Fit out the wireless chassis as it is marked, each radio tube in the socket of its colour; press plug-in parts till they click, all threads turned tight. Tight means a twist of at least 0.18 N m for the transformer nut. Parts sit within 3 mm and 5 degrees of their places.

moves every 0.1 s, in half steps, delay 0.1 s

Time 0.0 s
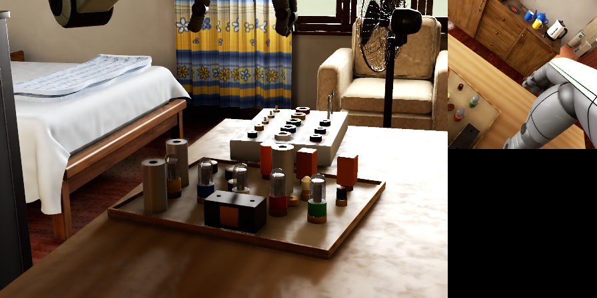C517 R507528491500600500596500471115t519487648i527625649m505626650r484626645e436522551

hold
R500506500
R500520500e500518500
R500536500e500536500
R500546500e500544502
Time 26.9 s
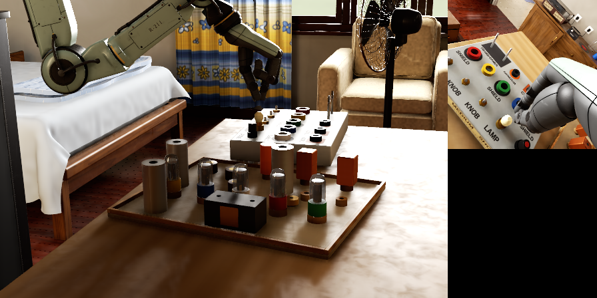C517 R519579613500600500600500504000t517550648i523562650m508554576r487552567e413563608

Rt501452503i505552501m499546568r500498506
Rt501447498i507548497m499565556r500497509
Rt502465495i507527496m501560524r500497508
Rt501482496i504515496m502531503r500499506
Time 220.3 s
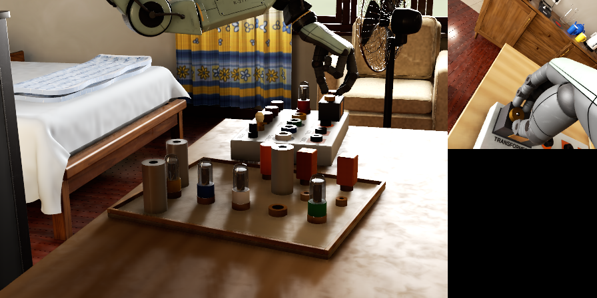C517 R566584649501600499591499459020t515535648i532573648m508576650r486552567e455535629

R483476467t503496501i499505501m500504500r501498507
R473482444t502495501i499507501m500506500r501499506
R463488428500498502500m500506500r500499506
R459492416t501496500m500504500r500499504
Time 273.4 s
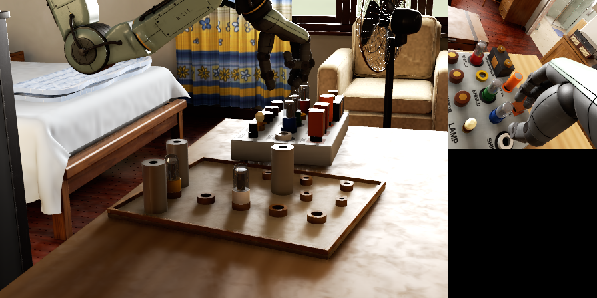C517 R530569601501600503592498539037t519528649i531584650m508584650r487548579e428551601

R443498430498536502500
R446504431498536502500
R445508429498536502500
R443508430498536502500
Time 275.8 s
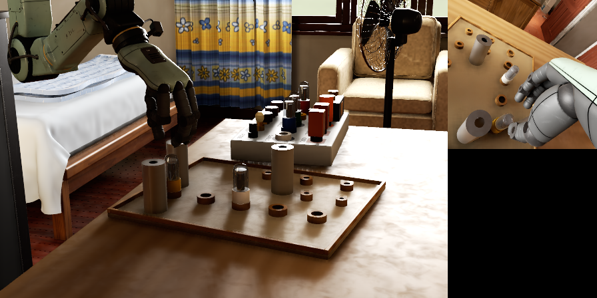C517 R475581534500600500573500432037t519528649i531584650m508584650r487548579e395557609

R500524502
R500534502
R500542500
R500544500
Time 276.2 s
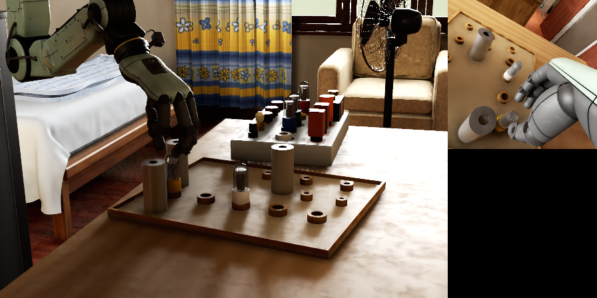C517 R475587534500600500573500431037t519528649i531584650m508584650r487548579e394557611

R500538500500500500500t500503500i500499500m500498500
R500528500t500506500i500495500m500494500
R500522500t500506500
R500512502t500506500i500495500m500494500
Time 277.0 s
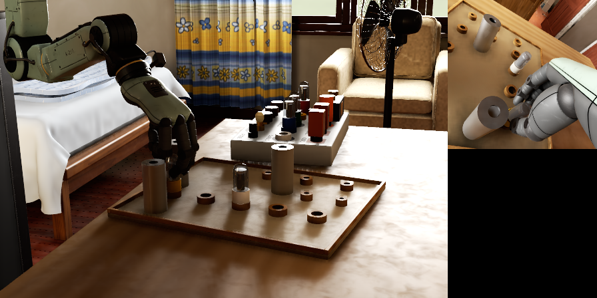C517 R475596534500600500573500431021t519535650i531576650m509575651r487548579e392557613

Rt501514496i499495498m499493497r500500499
R500496500t503525493i498491497m499488496r500500496
R500480500t502522494m499490497
R500460500t502523493i498490497m499489496r500500496
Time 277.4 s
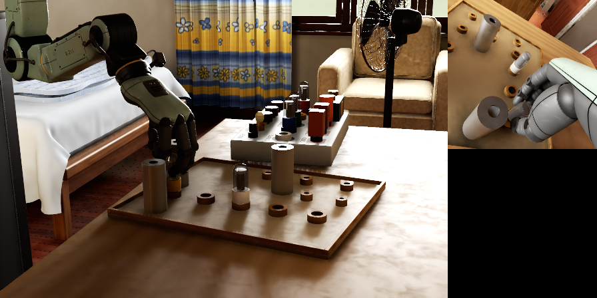C517 R475595534500600500573500431018t520538649i531575650m508574650r487548577e392557613

R502440502m500488495r500500497
R505424503r500500497
R509410513t502524492i498488496m500488495r500501497
R515402524500498502500t502527490i498487495m499486494r500501497
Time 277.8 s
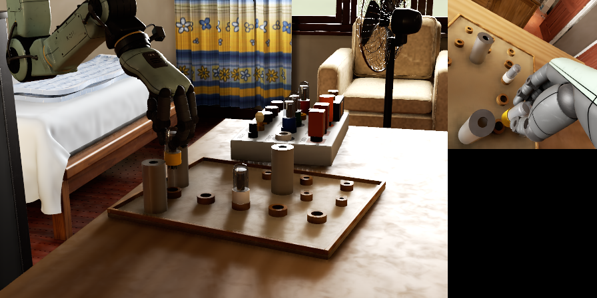C517 R476581535500600499573499431018t520538649i531575650m508574650r487548573e394557610

R526408538500492502500t503530489i498485495m499485493r500501497
R538422556502484502500t503531488m499484493r500501497
R549448574502478502500
R556474587502474500500r500501498
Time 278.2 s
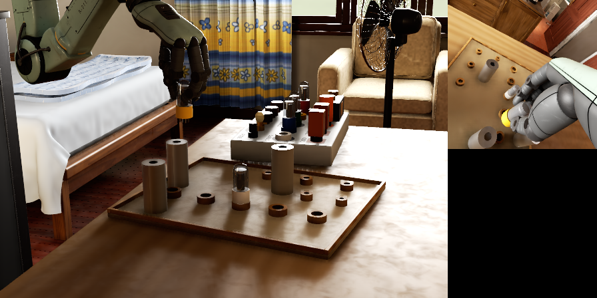C517 R482562545500600499578500437017t520538648i532575650m508573650r487550569e402557604

R559488590502472500500
R559494592502472500500
R561496592502472500500
R561494592502472500500
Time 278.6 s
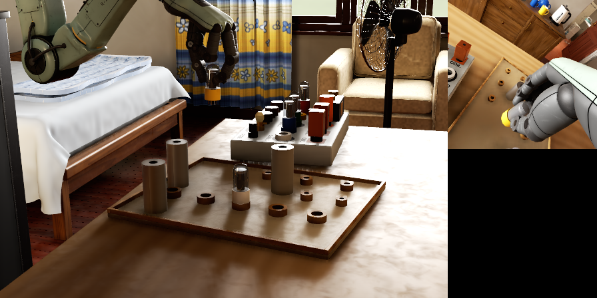C517 R495559565499600499589500455017t520538648i532575650m508574650r487551567e406556603

R561494592502472500500
R559496592502472500500
R559494594502472498500
R561494594502472498500
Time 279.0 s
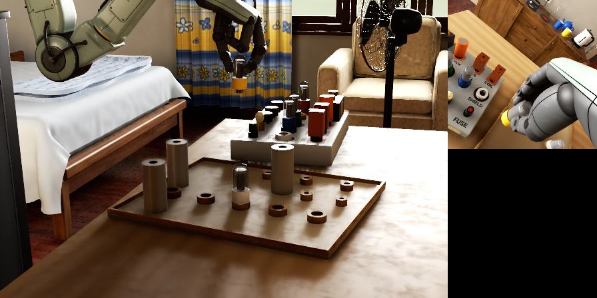C517 R508558585499600499597501474017t520538648i532575650m508574650r487551567e413555604

R561496592502472500500
R561496592502472500500
R561496592502472498500
R561498594502472498500
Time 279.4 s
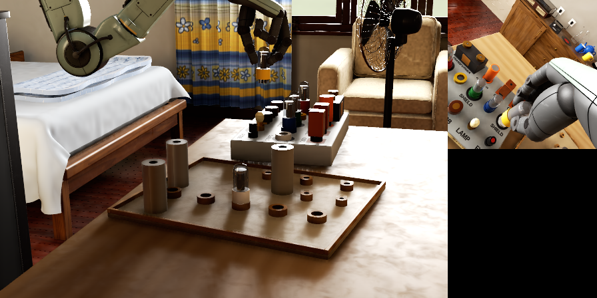C517 R522557605499600499600501495017t520538648i532575650m508574650r487551567e423553606

R559504594502472500500
R559514590502474500500
R556532587502474498500
R550546580502476498500
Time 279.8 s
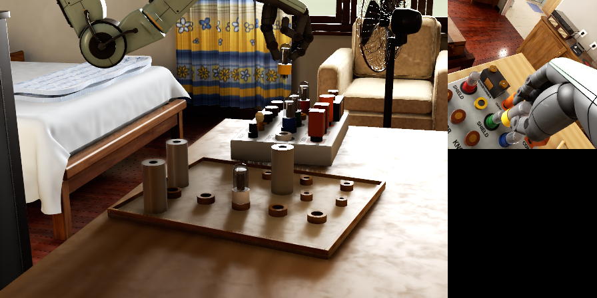C517 R535559625499600499599501516017t520538648i532575650m508574650r487551567e434549610

R539560562502484498500
R527568544502490498500
R515568526
R509560513
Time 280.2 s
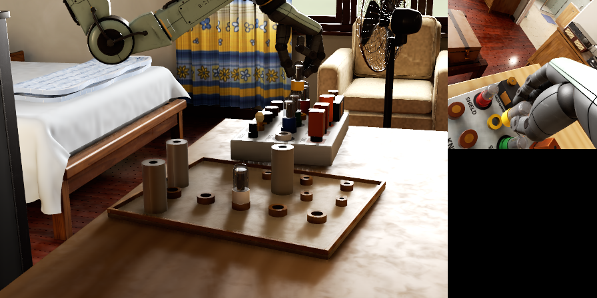C517 R543572637500600499596501526017t520538648i532575650m508574650r487551567e437548614

R503548505
R500536502
R500520500t502530489m499483492r500501500
hold
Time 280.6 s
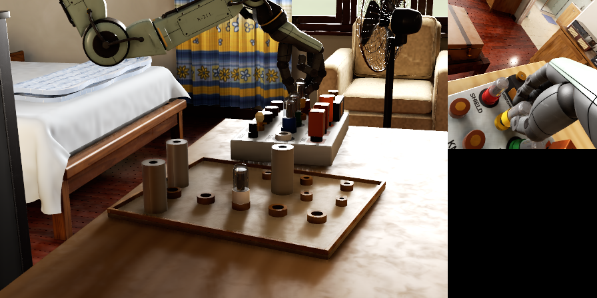C517 R544582638500600500596500526017t520538648i532575650m508574650r487551567e434549614

hold
hold
R498504500502500498500
R496508501501500496500
R498508498
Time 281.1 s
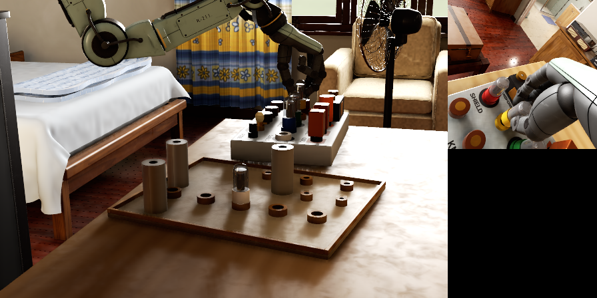C517 R544582638501600500596499526017t520538649i532575650m508573650r487552567e434550614

R500508498
R500508500
R500508500
hold
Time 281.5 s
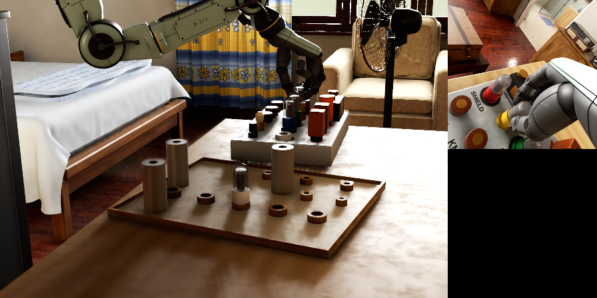C517 R543584638502600500596498526017t520538649i532575650m508573650r487552567e432550614

hold
hold
R500508500t502533487i497483494m499482491
R500518500
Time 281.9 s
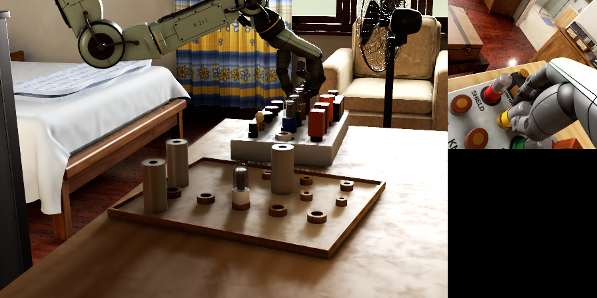C517 R543585638502600500596498526017t520538649i532575650m508573650r487552567e432550613

R500522500m498481491
R498530500500500500500i496484494m498482491
R498538500
R500546500t505535486m499483493
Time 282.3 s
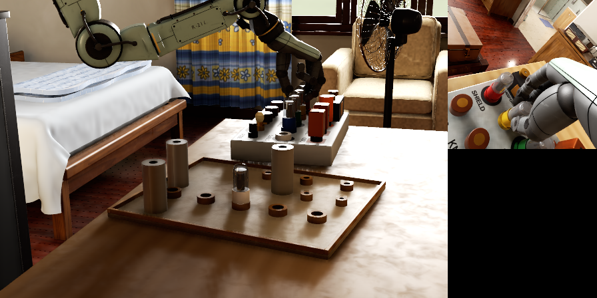C517 R543586638504600501596496526016t519538648i531574649m508573649r487552567e431550613

R500546498
hold
R500544498
hold
R500542498
R500532498
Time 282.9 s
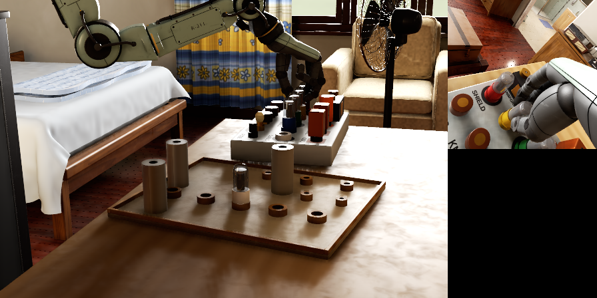C517 R543586638504600501596496527016t519538648i531574649m507572649r487552567e431550613

R500518498
R500506498
R500496498
R500494498
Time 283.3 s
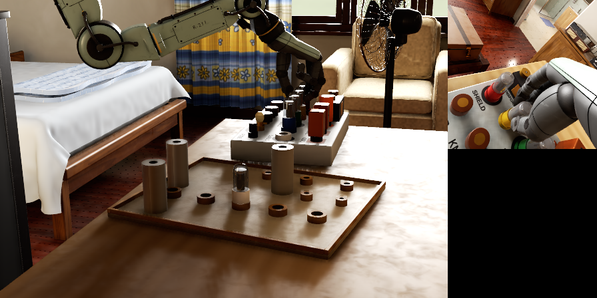C517 R543586638503600500596497527016t519538648i531574649m507573650r487552567e431551613

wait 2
Rt502518494i499492497m500491496
R500498500t500499500i500499500m500499500
Ri500501500m500501500
R500500498
R500502498t500500499i500501500m500501500
R500504500
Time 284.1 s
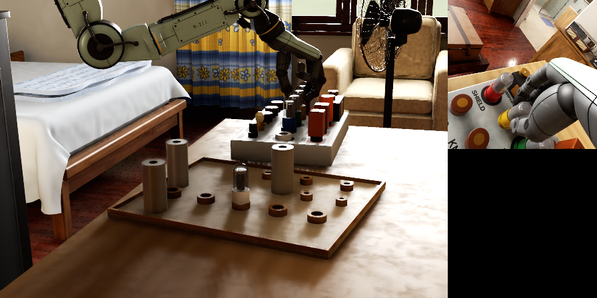C517 R544586638503600500596497526021t519536649i531577650m507575650r487552567e432550613

Rt500496500i499504500m500505500r500500501
R498500500t500491500i499510499m500509499r500498506
R498484500i500508500m501508500r500497508
R500464500t501496500i500503500m501504500r500497508
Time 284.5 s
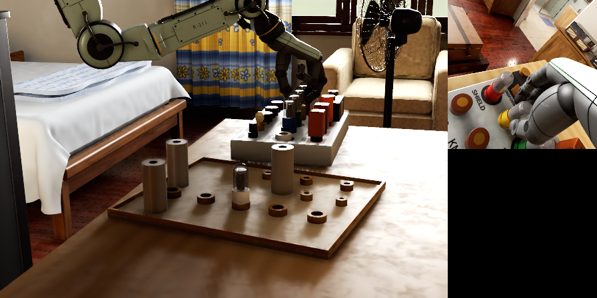C517 R543586638503600500596497526030t519532648i530581650m507580650r487551569e431550613

R500444498t501500500i500499500r500499506
R498432490i500498500r500500504
R492426471500504502500
R484428448500508502500m500501500
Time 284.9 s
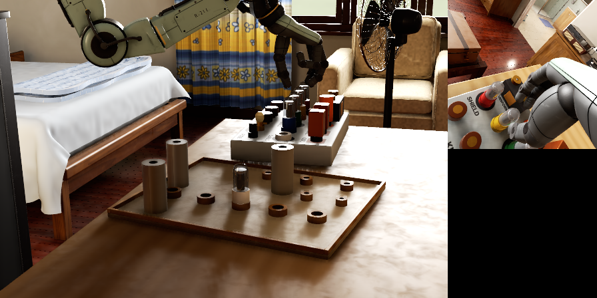C517 R543575637503600500596497526037t519528648i530584650m508584650r487548579e434549614

R477446425500514500500
R472468410500520502500
R470488402500524502500
R470500400498524502500
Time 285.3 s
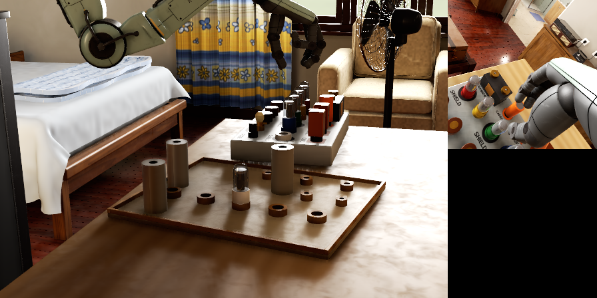C517 R538562622503600501599497516037t520528648i531584650m508584650r487548579e434550610

R470510400498524502500
R470514400500524502500
R470516400500524502500
R470516402498524500500
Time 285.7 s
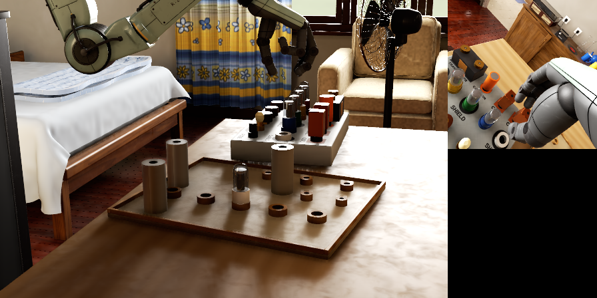C517 R532564600502600501600498498037t520528648i531584650m508585650r487548579e427552604

R470516402498524500500
R470516402498524502500
R470516402498524502500
R470516402498524502500
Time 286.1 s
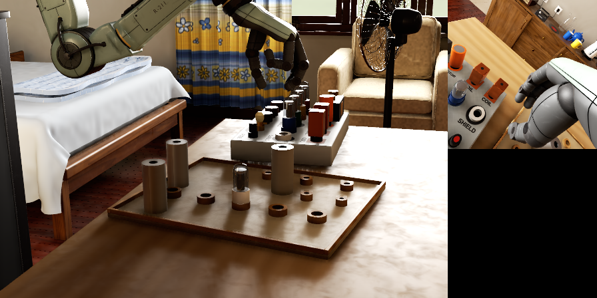C517 R525567578502600500598499480037t520528648i531584650m508585650r487548579e422553601

R470518402498524500500
R472518401498524500500
R470516402498524502500
R471516404498524500500
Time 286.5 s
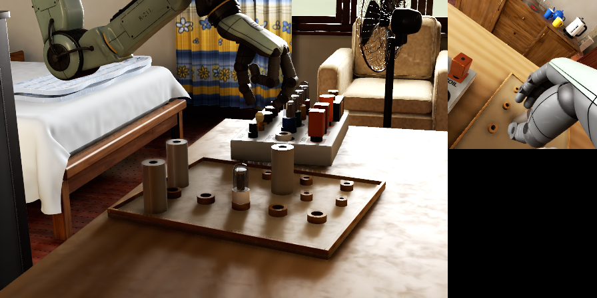C517 R518571556501600500592499462037t520528648i531584650m508585650r487548579e419553597

R473518405498522500500
R472518408500522500500
R475516415500522500500
R477516425498518502500
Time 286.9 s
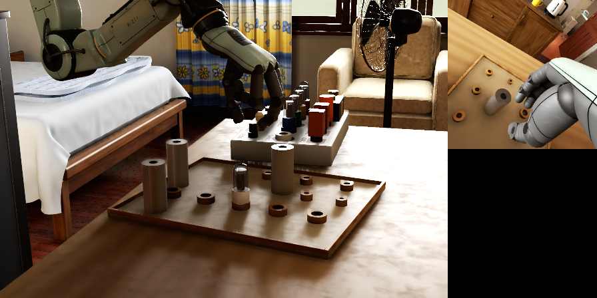C517 R511575535501600501584500446037t520528648i531584650m508585650r487548579e419553592

R482516438498514500500
R486516450498510500500
R489518467
R495518483
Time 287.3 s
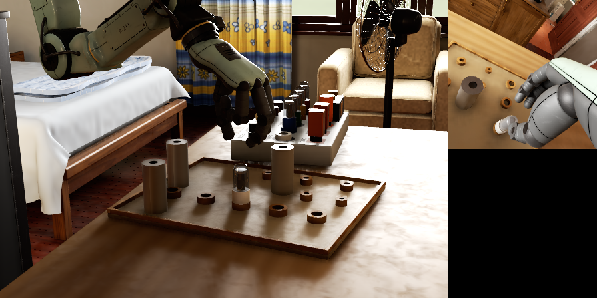C517 R507578521500600501578501437037t520528648i531584650m508585650r487548579e420552588

R499512494
R500504500
hold
hold
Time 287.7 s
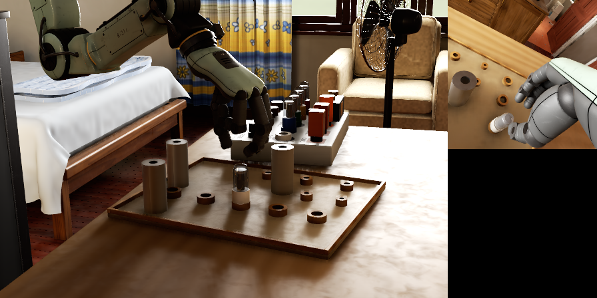C517 R506581518500600500578500437037t520528648i531584650m508585650r487548579e419552587

R500512502
R502526502
R500536502500502500500
R500540502
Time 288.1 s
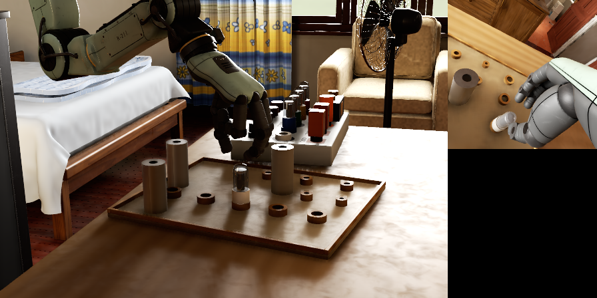C517 R506584518500600500578500437037t520528648i531584650m508585650r487548579e419552588

R500542502
R500538500t500501500i500499500m500498500
R500530500t500504500i500496500m500495500
R500524500m500495500
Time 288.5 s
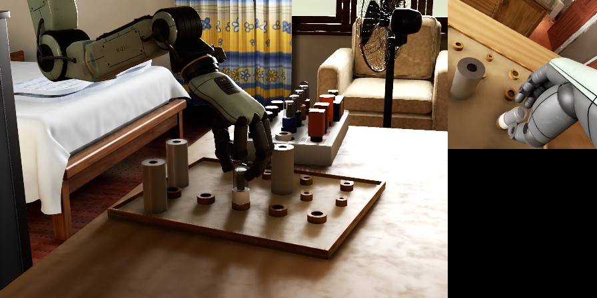C517 R507593519500600500577500436037t520528648i531583650m508584650r487548579e417553590

R500512500498500498500t500504500i500496500m500495500
Rt500503500i500496500m500495500
Rt500503500i500496500m500495500
Rt500503500i500496500m500495500
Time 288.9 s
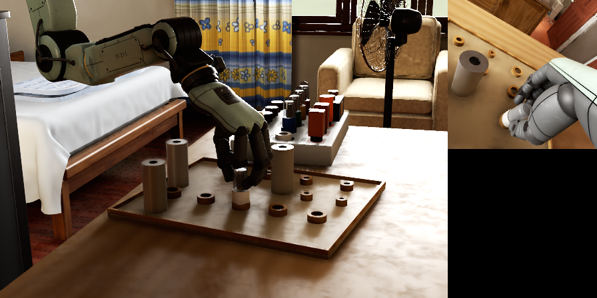C517 R507596519500600499577499436026t520533648i531578650m508577650r487548579e416553590

Rt500503500i500496500m500495500
Rt500499500i500496500m500500499
R500498500i500498500
R500484500t501512497i499496498m500493497r500500499
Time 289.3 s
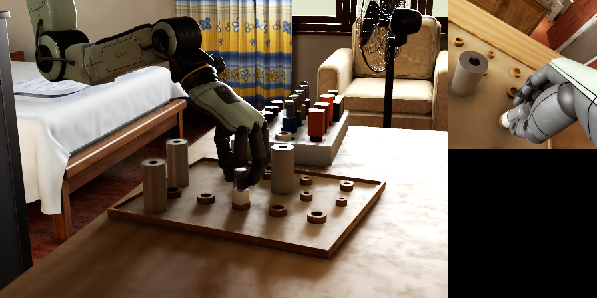C517 R507596519500600499577499436021t520533649i531574650m508574650r487548579e416553590

R501466504t502523494i499492497m500488496r500500496
R505454517500496500500t501520495m500490497
R511450537500490500500t501522493i499491497m499489496r500500496
R517458556500480500500t501522493i498490497m499488495r500500497
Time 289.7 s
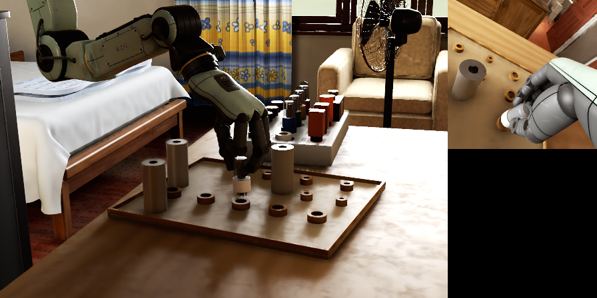C517 R507589520501600499578499437018t520536648i531573649m509573650r487549576e417553590

R521470567502472502500r500500497
R523478573502468502500t502525491i498488496m499486494r500501497
R525484573500466500500t502528490i498487495m499485493r500501497
R523490573502464500500t502529489i497486495m499484493r500501497
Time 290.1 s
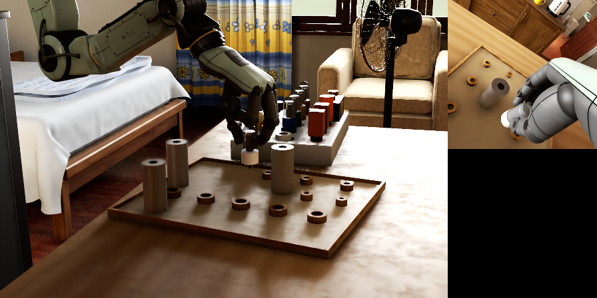C517 R511582534500600499588500453018t520536648i531573650m508573650r487549572e417553593

R523492573502464500500r500501497
R523494573502466500500
R523494573502466500500
R522496571502466500500i498486495r500501499
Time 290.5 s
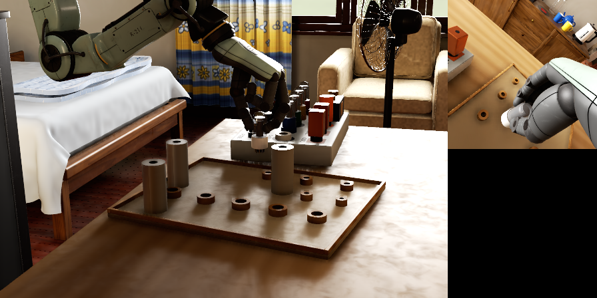C517 R517580550500600499598499478017t520537648i530573650m508573650r487550568e418554595

R524496571502466500500
R525498573502466500500
R523498573500466500500
R522496571500466500500
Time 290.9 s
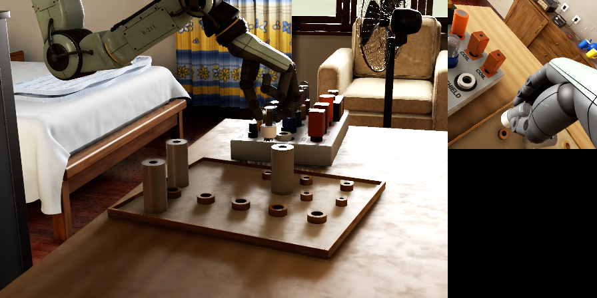C517 R522579567500600500600500505017t520537648i531573650m508573650r487551567e420553596

R522498571502466500500
R522500571502468500500
R521502567502470500500
R520502559502474500500
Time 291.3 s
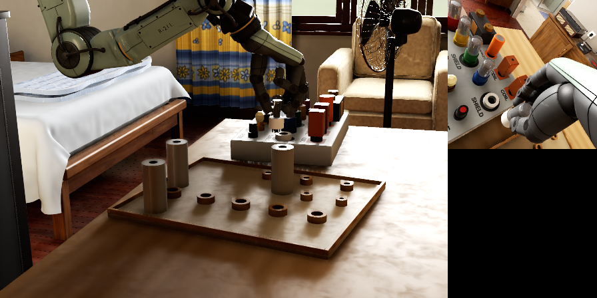C517 R527579583500600499595500530017t520537648i531573650m508573650r487551567e424552598

R516506548502482500500
R509512533502492500500t501526491i498488496m499485493
R503516516500498500500t501523493i498489497m499486494r500501500
R501512506t500519494i499491497m499488495
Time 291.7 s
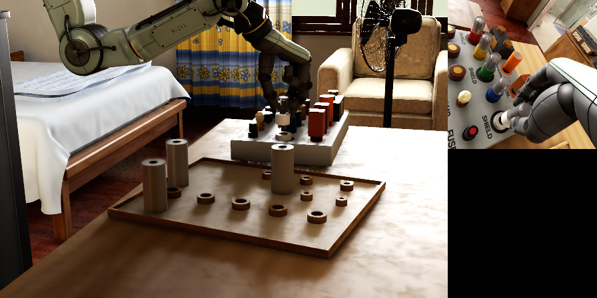C517 R531580593500600500590500543017t520537648i531573650m508573650r487551567e427551599

hold
R500500500502500500500t500520494
hold
R500500498
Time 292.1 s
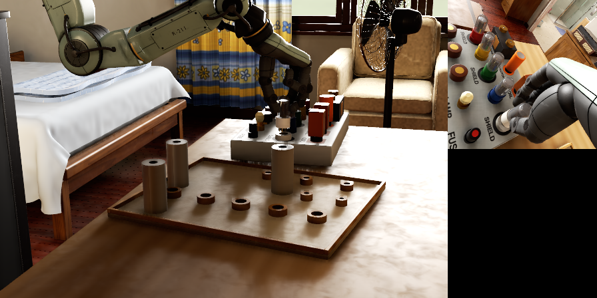C517 R531582594500600500590499544018t520536648i531573650m508573650r487552567e427552599

hold
hold
R500502500496500499500
R500506500493500497500
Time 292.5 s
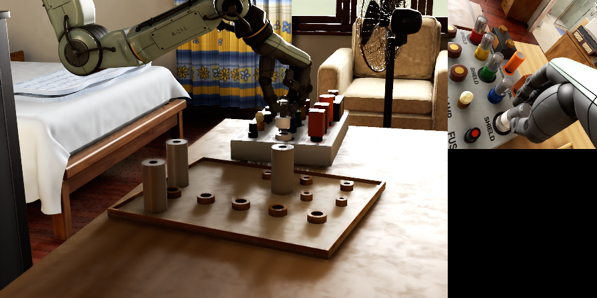C517 R531582594501600500590499544018t520536648i531573650m508572650r487552567e427552599

R500508500
R500508500
R500508500
R500508500
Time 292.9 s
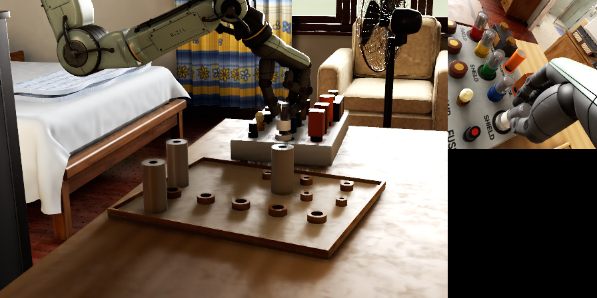C517 R531583594502600498590500544018t520536648i531573650m508572650r487552567e426552600

hold
hold
hold
R500508500t501522493i498491497m499487494
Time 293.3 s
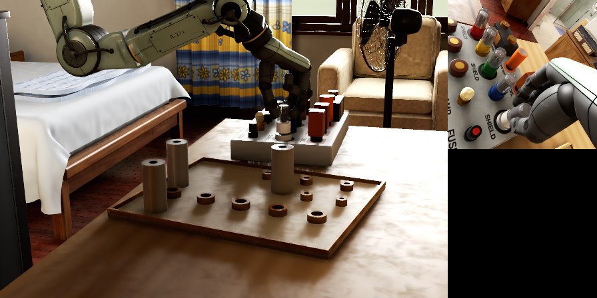C517 R531585594502600498590500544018t520536648i531573650m508572650r487552567e426552600

R500518500
R500522500
R498530500t501526491i498489496m500486493
R500538500t503530489i498487495
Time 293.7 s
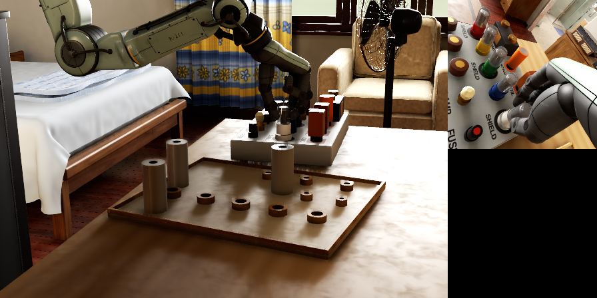C517 R531586594503600498590499543017t520536648i531572649m507572649r487552567e425552600

R500544500t503533487i498485495m500484493
R500544498
Rm499485494
Ri497486495
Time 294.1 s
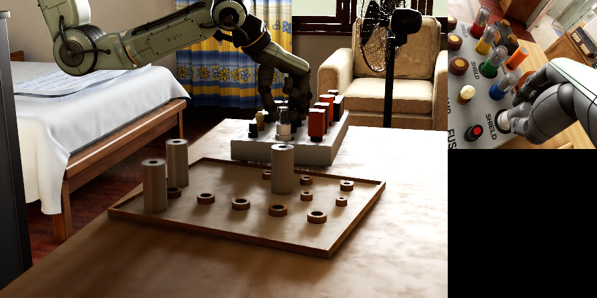C517 R531586594504600497590498543016t521536648i531571649m508571648r487552567e425552600

hold
R500540498
R500530498
R500518498
R500506500
R500496498
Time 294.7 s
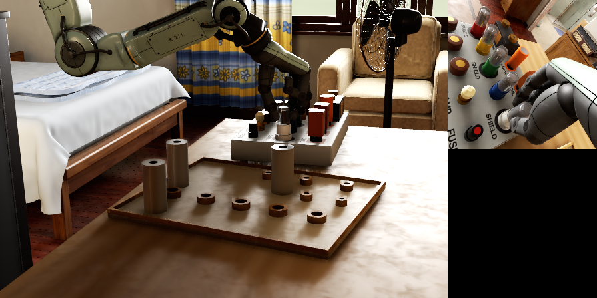C517 R531586594502600498590499544017t521536648i531572649m508571649r487552567e425552600

R500494498
Rt502530489i497486495m499485493
Rt502531489
Rt503533487i497485494m500484492
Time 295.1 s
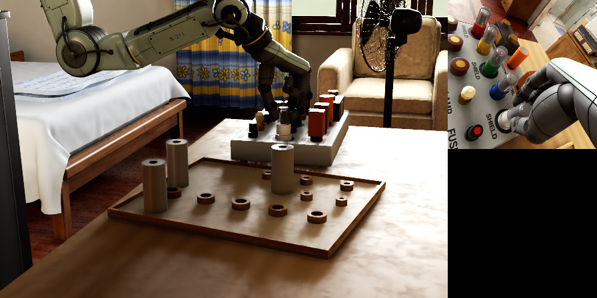C517 R531586594502600498590500544017t520536648i531573649m507572649r487552567e425552600

Rt502525492i498488496m500488495
R500498500t501509498i499496499m500496499
R500498500t499500500i500501500m499500500
R500500498t500500499m500501500
R500502498t500500499
R500502500t500500499i500501500m500501500
